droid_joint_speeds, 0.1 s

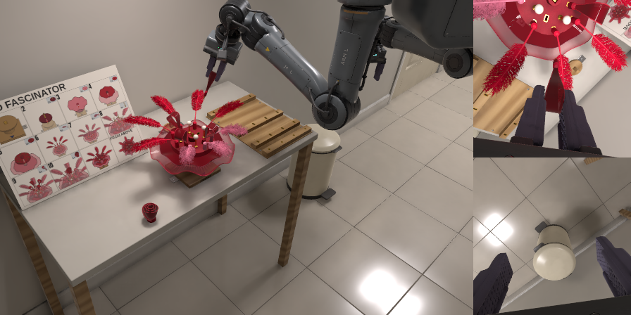R joints 15 -4 -14 74 4 -90 11, 509 -126 928, 0 0 -100, 0 100 0, 94. L joints -11 0 38 128 22 -103 -87, 294 518 1102, 22 21 -95, 46 84 29, 19. Torso joints 645. Base. Camera -804 737 1703, 75 -21 -63, -23 -97 5

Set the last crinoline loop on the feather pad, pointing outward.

[0.00, 0.00, 0.00, 0.00, 0.00, 0.00, 0.00, 0.00, 0.31, 0.16, 0.38, -0.81, -0.18, -0.24, -0.65, 0.82, 0.000, 0.000, 0.000, 0.00]
